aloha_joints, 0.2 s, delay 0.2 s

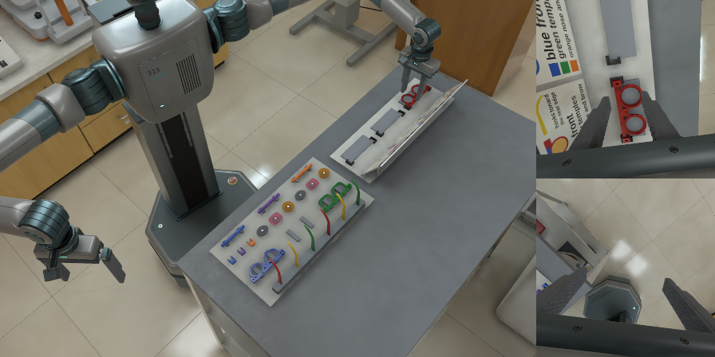R joints 112 73 -98 109 -79 100 -103, 502 -467 267, 0 0 -100, -64 -77 0, 128. L joints 97 89 -111 86 91 -76 -84, 432 722 61, 0 0 -100, -99 -17 0, 51. Torso joints 742. Base. Camera 1180 -359 1316, -50 30 -81, 59 80 -7
[1.695, 1.561, -1.936, 1.498, 1.588, -1.331, -1.467, 0.40, 1.959, 1.278, -1.716, 1.908, -1.387, 1.743, -1.805, 1.00, 0.742, 0.000, 0.000, 0.000]

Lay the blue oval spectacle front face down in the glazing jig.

[1.659, 1.499, -1.889, 1.781, 1.531, -1.346, -1.117, 0.37, 1.958, 1.278, -1.716, 1.909, -1.387, 1.742, -1.804, 1.00, 0.742, 0.000, 0.000, 0.000]
